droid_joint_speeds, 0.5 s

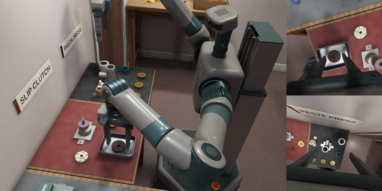R joints 140 5 -121 58 143 -100 43, 613 -38 252, 0 0 -100, 0 -100 0, 128. L joints 140 71 -120 115 111 -99 123, 459 441 30, 0 0 -100, 99 -15 0, 67. Torso joints 447. Base. Camera 330 1034 770, 5 -77 -64, -99 -10 4

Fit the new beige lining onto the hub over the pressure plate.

[0.00, 0.00, 0.00, -0.01, 0.00, -0.01, 0.00, 0.00, -0.05, -0.38, -0.01, -0.11, 0.16, 0.21, 0.38, 0.43, -0.002, 0.000, 0.000, 0.000]
